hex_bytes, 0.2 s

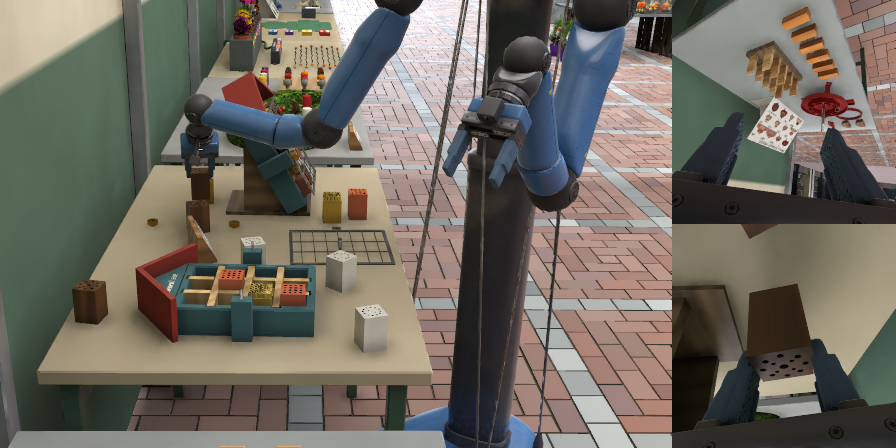R -346 671 2086, -10 87 49, -98 0 -20, 48. L 226 391 1243, -43 71 -56, 79 0 -61, 72. Base. Camera 797, 1 36 93, 100 -2 0

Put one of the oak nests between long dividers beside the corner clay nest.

7A27CF5EE7BA7E979F9908008008008008008003B8800800800
